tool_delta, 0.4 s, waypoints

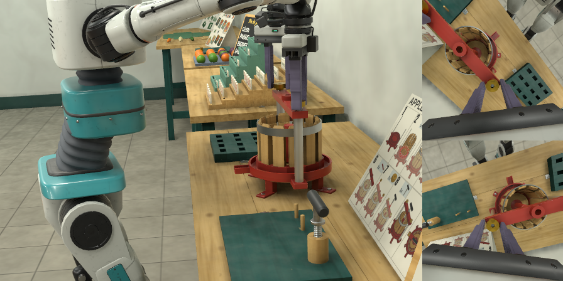R 196 303 1441, 0 100 0, 35 0 93, 44. L 178 302 1699, 0 100 0, -87 0 49, 44. Base. Camera 554, -1 26 97, 100 5 0

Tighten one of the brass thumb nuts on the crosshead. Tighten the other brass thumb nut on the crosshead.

R500502500500500404500 L500500500500500404500 B500500500
